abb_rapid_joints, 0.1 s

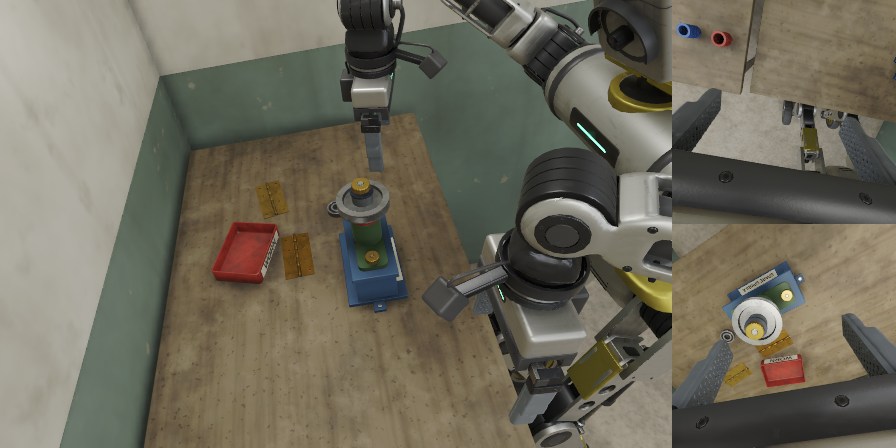R joints 133 25 -104 89 -52 96 -97, 406 -87 1165, 0 0 -100, 36 93 0, 102. L joints -17 127 40 103 -53 91 -153, 388 300 1168, 12 -3 -99, -11 -99 2, 110. Torso joints 391. Base. Camera 543 540 1648, -5 -70 -71, -97 21 -14
T_ROB_R: MoveAbsJ [132.6,25.0,-103.6,89.4,-51.9,96.4,-97.1], vmax, fine, tool0;
T_ROB_R: g_MoveTo 102.0;
T_ROB_L: MoveAbsJ [-16.6,127.4,39.8,102.5,-53.1,91.1,-152.9], vmax, fine, tool0;
T_ROB_L: g_MoveTo 110.0;
Set_torso [390.9];
Set_base [0.0,0.0,0.0];

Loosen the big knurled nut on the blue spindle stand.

T_ROB_R: MoveAbsJ [136.2,26.0,-110.9,90.4,-49.5,92.5,-74.4], vmax, fine, tool0;
T_ROB_R: g_MoveTo 97.0;
T_ROB_L: MoveAbsJ [-13.4,121.4,40.1,106.9,-57.6,88.4,-157.5], vmax, fine, tool0;
Set_base [-0.2,0.0,0.0];
